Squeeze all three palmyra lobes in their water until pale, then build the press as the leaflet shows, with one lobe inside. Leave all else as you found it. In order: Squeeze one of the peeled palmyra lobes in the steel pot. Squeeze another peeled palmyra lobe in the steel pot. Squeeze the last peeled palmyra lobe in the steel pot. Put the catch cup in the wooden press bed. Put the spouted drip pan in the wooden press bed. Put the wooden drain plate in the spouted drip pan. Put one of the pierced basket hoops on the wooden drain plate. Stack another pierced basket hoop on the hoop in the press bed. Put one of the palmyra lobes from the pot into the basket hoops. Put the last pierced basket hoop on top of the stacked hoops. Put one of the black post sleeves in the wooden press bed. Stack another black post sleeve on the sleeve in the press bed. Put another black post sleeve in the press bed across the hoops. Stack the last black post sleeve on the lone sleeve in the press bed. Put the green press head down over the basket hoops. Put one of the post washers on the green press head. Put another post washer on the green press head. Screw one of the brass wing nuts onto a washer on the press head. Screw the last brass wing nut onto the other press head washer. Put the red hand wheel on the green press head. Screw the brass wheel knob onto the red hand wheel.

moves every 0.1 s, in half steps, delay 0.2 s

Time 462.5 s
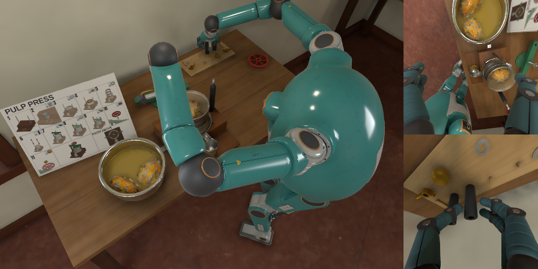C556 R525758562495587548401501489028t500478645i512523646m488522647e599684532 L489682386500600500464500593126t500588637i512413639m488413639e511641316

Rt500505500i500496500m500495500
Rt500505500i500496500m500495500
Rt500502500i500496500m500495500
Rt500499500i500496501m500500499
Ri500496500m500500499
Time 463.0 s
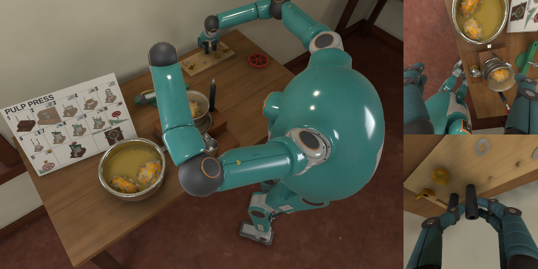C556 R525758562495587548401501489018t500483646i512518646m488517647e599684532 L489682386500600500464500593126t500588637i512413639m488413639e511641316

Ri500495500
Rt500507498i500498499m500495499
Rt500511496i500496498m500492498
Rt500509497i500499499m500494499
Ri500497498m500493498
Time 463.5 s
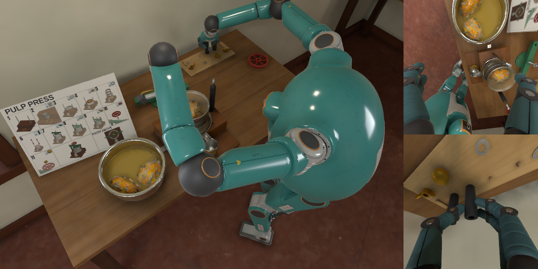C556 R525758562495587548401501489016t500483645i512515647m488517646e599684532 L489682386500600500464500593126t500588637i512413639m488413639e511641316

Rt500508497i500495498m500492497
Rt500509497i500494498m500491497
hold
Rm500491497
R500486500
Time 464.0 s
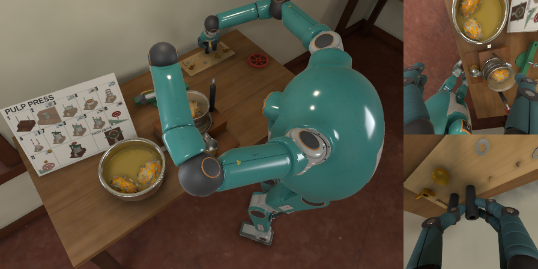C556 R525758562495587548401501489015t500484645i512515646m488516646e599684532 L489682386500600500464500593126t500588637i512413639m488413639e511641316

R500458500t500510496m500490497
R500424500
R500398500i500494498
R500380500e514440504
R501374497m500489496
